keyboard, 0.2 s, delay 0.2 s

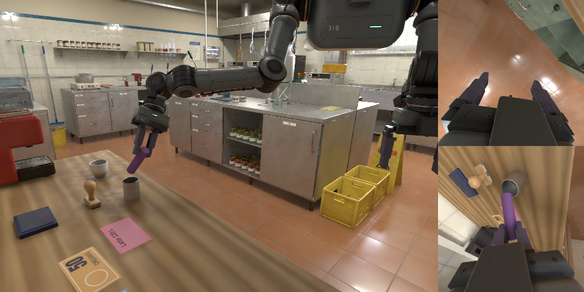R -216 234 693, -18 83 -53, 79 44 42, 24. L 433 209 540, 0 100 0, -96 0 29, 94. Base. Camera 392, 0 30 95, 100 -1 0

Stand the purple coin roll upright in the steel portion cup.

R> a14 r1 w7 k7 e9 l7 x24
